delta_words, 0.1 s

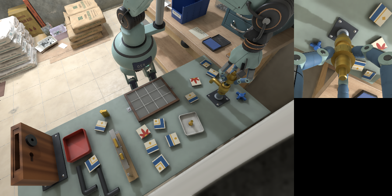R 297 468 367, -1 100 0, -52 0 85, 31, tips 0 -23 145, 21 12 145, -20 12 145. Base. Camera 642, -7 85 53, 100 9 0

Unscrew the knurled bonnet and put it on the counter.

R left 17 down 10 near 35 cw 13 close 15t500516492i479488488m522489489 B500500500
